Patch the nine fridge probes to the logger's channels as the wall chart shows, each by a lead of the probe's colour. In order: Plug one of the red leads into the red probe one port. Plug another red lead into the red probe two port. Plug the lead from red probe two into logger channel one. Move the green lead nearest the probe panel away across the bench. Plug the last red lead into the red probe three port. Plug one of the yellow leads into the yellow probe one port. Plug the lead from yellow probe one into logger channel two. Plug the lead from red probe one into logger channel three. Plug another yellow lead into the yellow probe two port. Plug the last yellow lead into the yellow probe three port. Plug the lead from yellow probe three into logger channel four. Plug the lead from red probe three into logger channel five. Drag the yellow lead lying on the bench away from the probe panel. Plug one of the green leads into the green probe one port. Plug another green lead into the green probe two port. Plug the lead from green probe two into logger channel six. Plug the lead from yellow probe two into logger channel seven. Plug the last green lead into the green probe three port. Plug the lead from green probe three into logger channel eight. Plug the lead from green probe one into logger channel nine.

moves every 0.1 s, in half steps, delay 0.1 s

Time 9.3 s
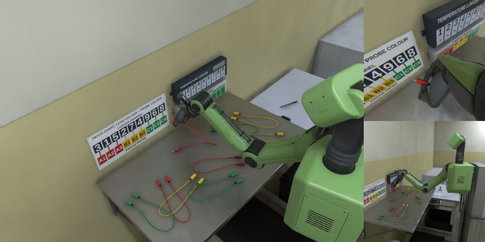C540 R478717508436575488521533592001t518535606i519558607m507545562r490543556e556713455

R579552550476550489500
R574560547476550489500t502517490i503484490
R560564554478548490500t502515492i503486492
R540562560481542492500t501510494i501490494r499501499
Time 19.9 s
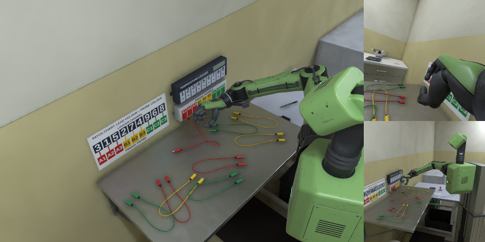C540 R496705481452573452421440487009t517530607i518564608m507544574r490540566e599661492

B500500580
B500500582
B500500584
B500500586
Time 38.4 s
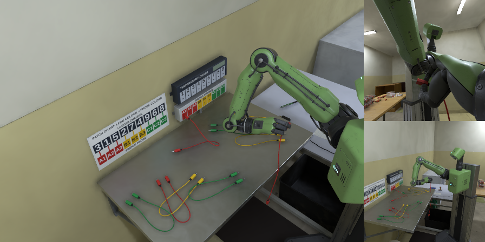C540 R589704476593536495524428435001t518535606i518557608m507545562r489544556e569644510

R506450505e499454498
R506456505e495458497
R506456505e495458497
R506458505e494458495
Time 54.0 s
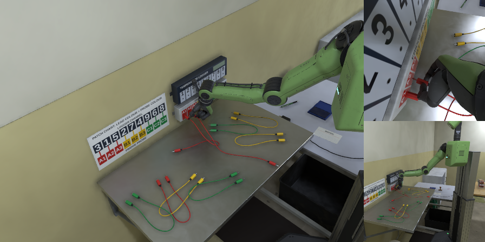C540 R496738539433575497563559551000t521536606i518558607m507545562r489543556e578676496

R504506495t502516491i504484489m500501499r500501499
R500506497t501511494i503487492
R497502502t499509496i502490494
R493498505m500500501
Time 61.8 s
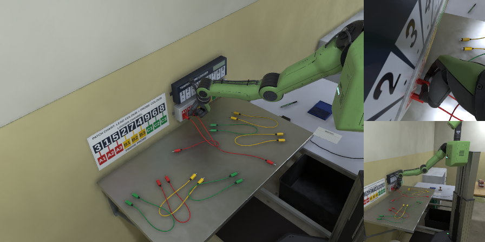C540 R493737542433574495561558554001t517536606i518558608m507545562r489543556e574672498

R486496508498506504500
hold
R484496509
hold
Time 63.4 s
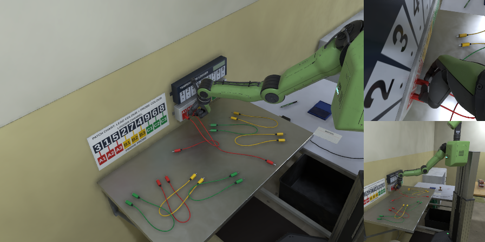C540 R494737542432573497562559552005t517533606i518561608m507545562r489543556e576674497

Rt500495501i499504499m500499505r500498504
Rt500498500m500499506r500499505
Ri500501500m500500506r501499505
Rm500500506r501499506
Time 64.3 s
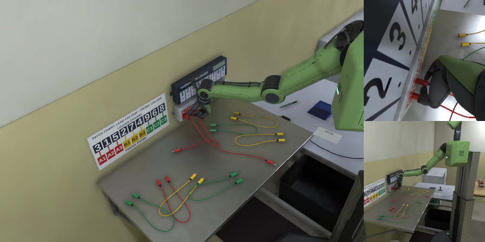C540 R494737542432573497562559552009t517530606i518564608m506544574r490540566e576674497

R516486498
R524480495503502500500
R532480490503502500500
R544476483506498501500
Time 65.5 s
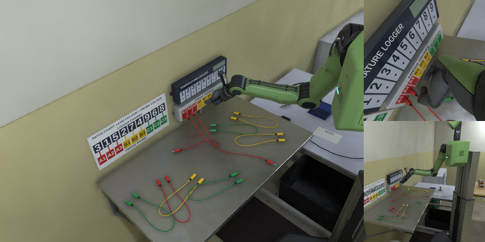C540 R512715542416554497525543587009t517530606i518564608m506544574r490540566e620687503

R516438467532460521500
R517438454532458521500
R518436443529456521500
R522438431529456521500
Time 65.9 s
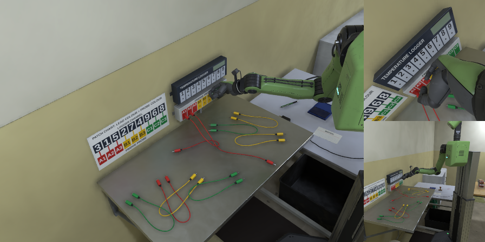C540 R516702534412544482491522597009t517530606i518564608m506544574r490540566e635683508

R525438421527454520500
R529440413525454522500
R533442408522454521500
R538444405519456521500
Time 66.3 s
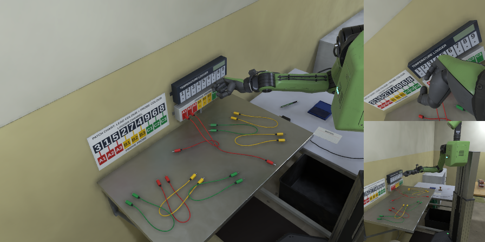C540 R521688516415536461459500591009t517530606i518564608m506544574r490540566e647677513

R541448405517458520500
R543452411514460517500
R543456418512464516500
R534466437506472513500
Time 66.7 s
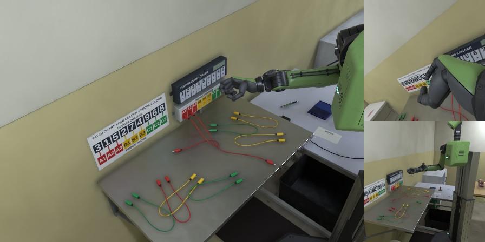C540 R530677496425532442435482574009t517530606i518564608m506544574r490540566e655670517

R523478457504480509500
R512488479
hold
R500500500
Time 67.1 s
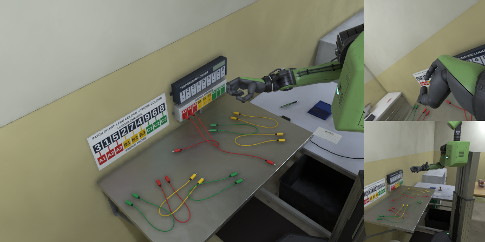C540 R535673488431529434428477565009t517530606i518564608m506544574r490540566e657667518

hold
B500500501
B500500509
B500500519
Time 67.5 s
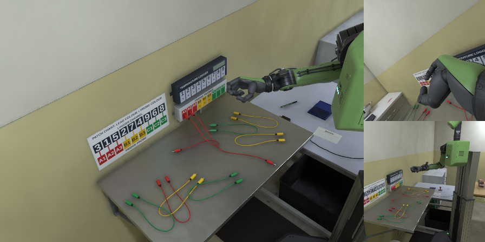C540 R535673487431529434428477565009t517530606i518564608m506544574r490540566e656667518

B500500524
B500500516
R499500498
hold
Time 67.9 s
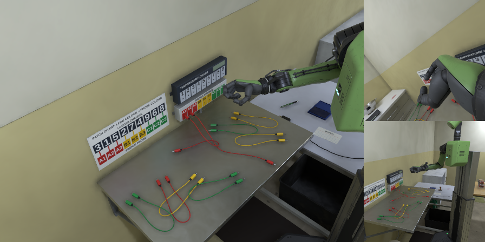C540 R531673482434529430425477561009t517530606i518564608m506544574r490540566e652667519

hold
hold
hold
hold
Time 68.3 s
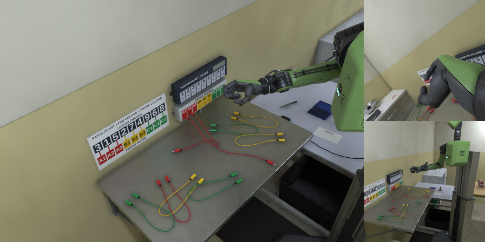C540 R531673483434529431425477562009t517530606i518564608m506544574r490540566e652667519

hold
R500506500e500506500
R500516500e500516500
R500526500e500526500
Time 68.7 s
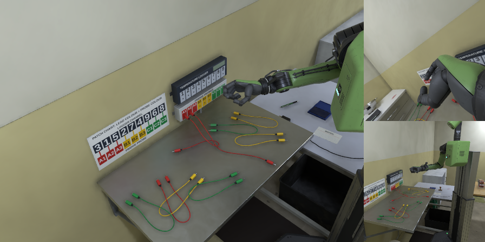C540 R531674483434529431425477562009t517530606i518564608m506544574r490540566e652669519

R499534498e500534500
R499542498e500542500
R500550500e502548496
R500556500e504552491
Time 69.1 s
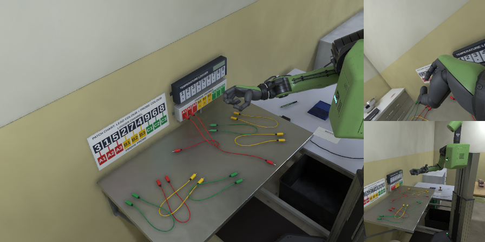C540 R531682482434529431425477562009t517530606i518564608m506544574r490540566e652678519

R499554498e505550492
R499550498e502548496
R496548498e501548497
R497548499e501546497
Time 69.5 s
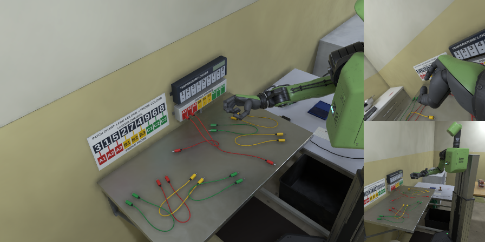C540 R532693483434529431425477562009t517530606i518564608m506544574r490540566e653688518

R497546499e500546500
R499546498e500544500
R498546497e500546500
R498546497e502546499
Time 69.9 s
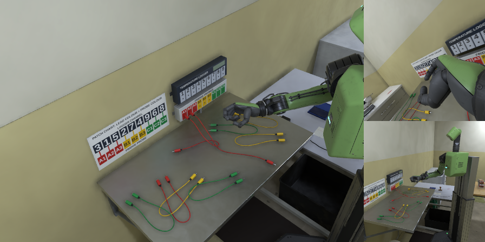C540 R532703483434529431425477562009t517530606i518564608m506544574r490540566e653698518

R497546499e500546500
R497548499e500546500
R497550499e501548497
R499548498e501546497
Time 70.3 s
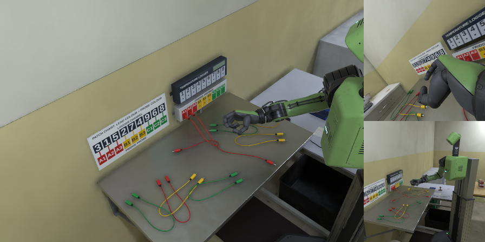C540 R531713483434529431425477562009t517530606i518564608m506544574r490540566e652708518

R498548497e501546497
R498548497e501546497
R497548499e500546500
R497548499e500546500
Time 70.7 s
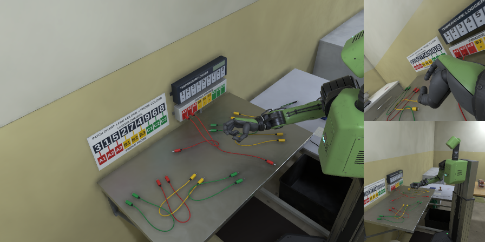C540 R532723483434529431425477562009t517530606i518564608m506544574r490540566e653718518

R497546499e500546500
R498546497e500546500
R498542497e499544503
R499538498e497540507
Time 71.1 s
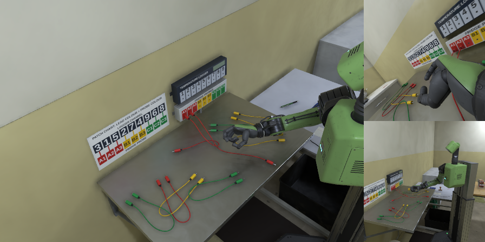C540 R531733483434529431425477562009t517530606i518564608m506544574r490540566e652728518

R497528499e495532508
R499518498e498520504
R500508500
hold
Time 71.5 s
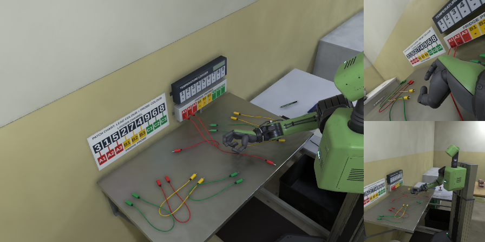C540 R531738482434529430425477562009t517530606i518564608m506544574r490540566e652733520

hold
hold
R504502500506492501500
R510500501514480503500
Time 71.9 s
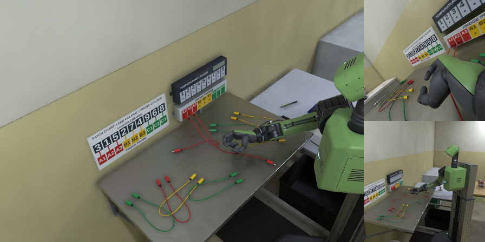C540 R531738483435529430424477561009t517530606i518564608m506544574r490540566e652731521

R515500502520468506500
R523500502525460506500
R528500503527452505500
R533496503527448502500
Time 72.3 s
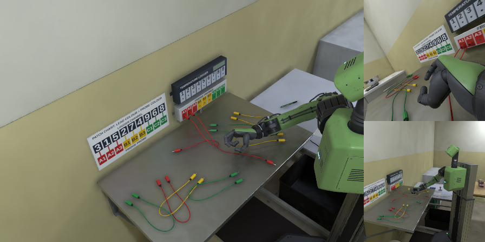C540 R536739482452539422413466537009t517530606i518564608m506544574r490540566e647714535

R536494505526448500500
R539492506522448498500
R540490508523446495500
R539488509522446493500
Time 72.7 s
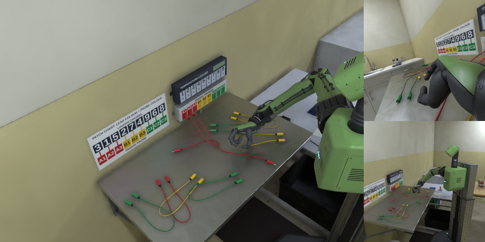C540 R545738484483553417407463496009t517530606i518564608m506544574r490540566e636689546

R536484508523446492500
R533482507525448491500
R529480505526450493500
R525482503526450493500
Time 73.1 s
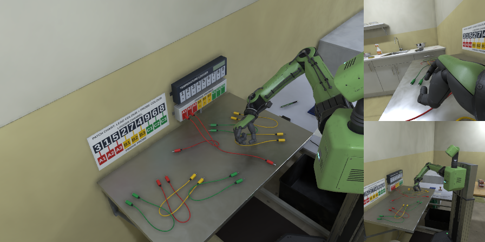C540 R553735486516567428415473455009t517530606i518564608m506544574r490540566e619666547

R521484499530450495500
R516492495531452497500
R515508490529456498500
R516524488528462499500
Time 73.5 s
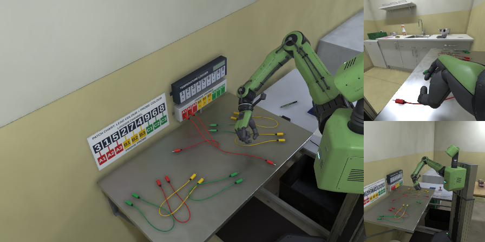C540 R558733487540579454436488424009t517530606i518564608m506544574r490540566e599647539

R514538489520478502500
R512542493511494502500
R508530497
hold
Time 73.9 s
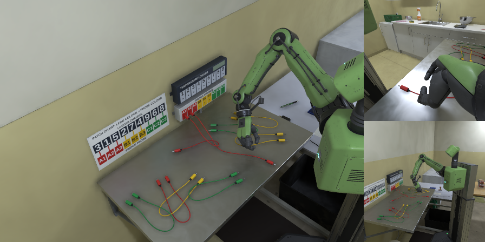C540 R562741485545584470447498415009t517530606i518564608m506544574r490540566e591645536

R499502498501500502500
hold
hold
R516510488499500498500
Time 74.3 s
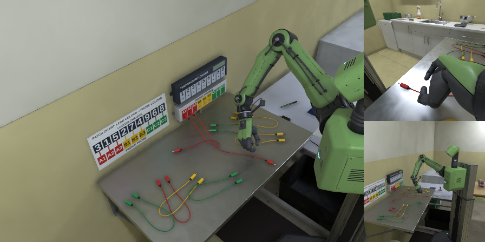C540 R562742485544585471447498415009t517530606i518564608m506544574r490540566e591645536

R534524471498498497500
R553538457496498498500
R559546451
R546546464504504502500
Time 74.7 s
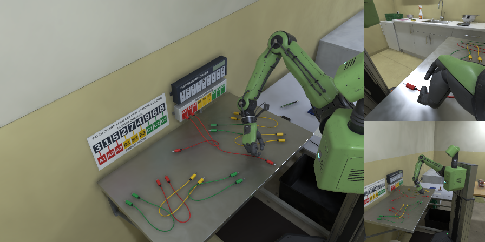C540 R570748478546584469448497415009t517530606i518564608m506544574r490540566e590650537

R523542481509508506500
R507532493510508508500
R503522498507506507500
R500512500505504504500
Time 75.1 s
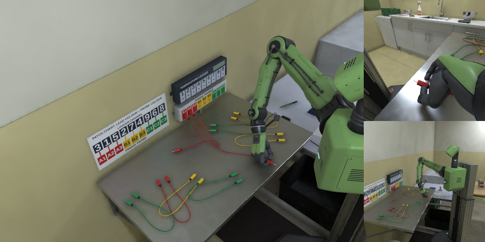C540 R574756475541587472444499417009t517530606i518564608m506544574r490540566e591654539

hold
Rt500504501i500496500
hold
Ri500496501
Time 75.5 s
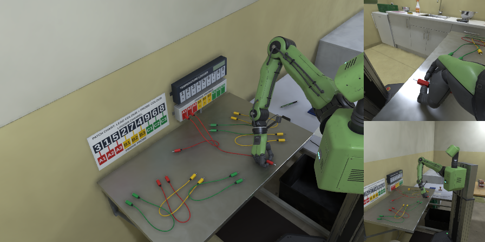C540 R574756475539588473443500418006t518532606i518562607m506544574r490540566e591654539

Rt499503501i500496501
Rt499500500i500499500
Rt500504498i501495498m500500498r500501498
Rt500509495i502491495m500500497r500500497
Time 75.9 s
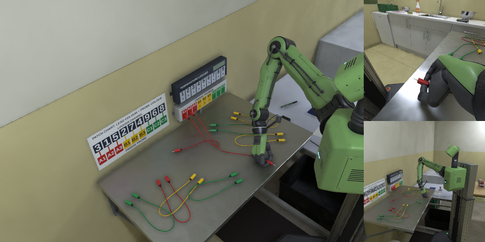C540 R574756475539588473443500418003t518533606i518560607m506544574r490540566e591654539

Rt500510495i502490495m500500497r500500497
Rm500500497r500500497
Ri501491496m500500497r500500497
Rm500500497r500500497
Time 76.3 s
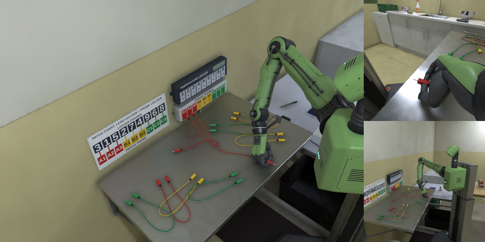C540 R574756475539588473443500418001t518535605i519558606m507544570r490540562e591654539

Rm500500497r500500497
hold
Rt501508497i501492497
Rt500502500i500497499m500500503r500500503
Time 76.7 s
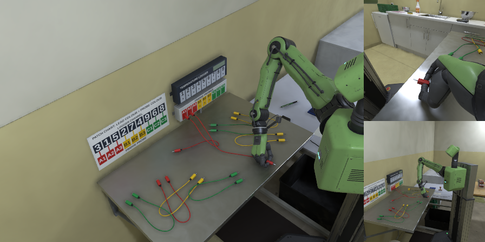C540 R574756475539588473443500418001t518535605i519558606m507544566r490540559e591654539

Rt500497501i499503501m500500506r500499506
Rt500495502i499506501m500499505r500499506
Rt500494502m500499504r500500504
Rt499495502i499506502m500500502r500501502
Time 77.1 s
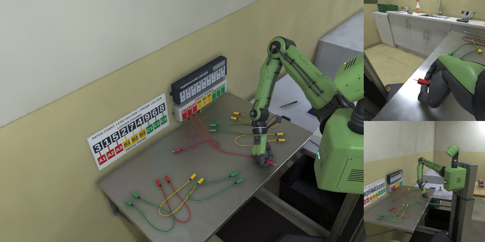C540 R574756475539588473443500418005t518532605i518562606m507543572r490539565e591654539

R501496502497498499500t499495502i499505502m500501502
R501486502495494496500
R498476504490492492500
R490466506489492490500t500501500i500499500
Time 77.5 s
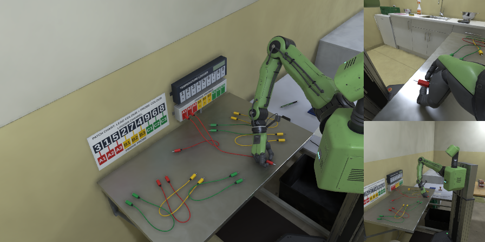C540 R574754475542586471446498416012t518528607i517566608m507544574r490540566e590653538

R474460519493494493500i500498500
R455454538
R449456546
R457464541t500501500
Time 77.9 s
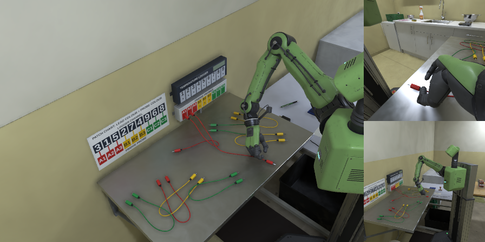C540 R566745482546583469448497415010t518529607i517565608m507544574r490540566e590647536

R473478524
R488490510
hold
hold
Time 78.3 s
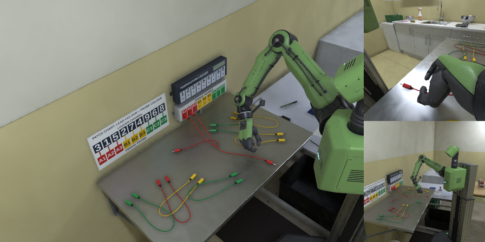C540 R563742485546583469448497415009t518530607i517565608m507544574r490540566e591646536

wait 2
R500500500e501496502
R500494500e501492502
R500486500e501484502
R500476500e500474500
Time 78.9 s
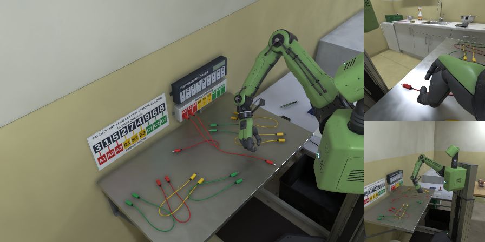C540 R563741485546583469448497415009t518530607i517565608m507544574r490540566e591644536

R500468500e500466500
R500458500e500460500
R502450499e502454499
R502446499e502450499
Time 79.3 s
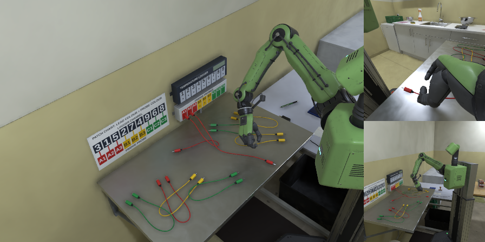C540 R563733485546583469448497415009t518530607i517565608m507544574r490540566e591636536

R502448499501502502500e502452499
R500454500e500454500
R503454501e500454500
R503454501e499454498
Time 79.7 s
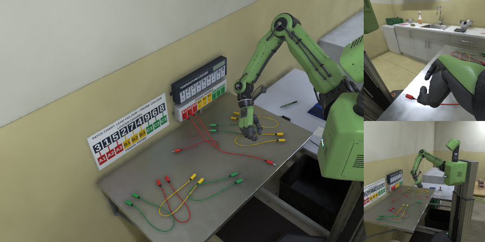C540 R563723485545584469448497415009t518530607i517565608m507544574r490540566e591626536

R503450501e499452498
R503450501e499452498
R503452501e499454498
R503452501e499454498
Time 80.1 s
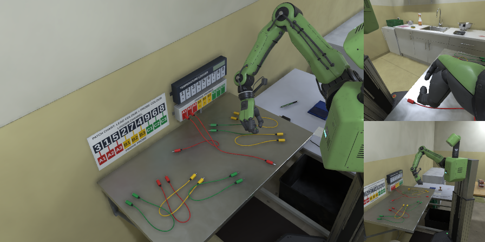C540 R563712485546583469448497415009t518530607i517565608m507544574r490540566e591615536

R503454501e499454498
R501454502e499454498
R503452501e499454498
R503452501e499454498
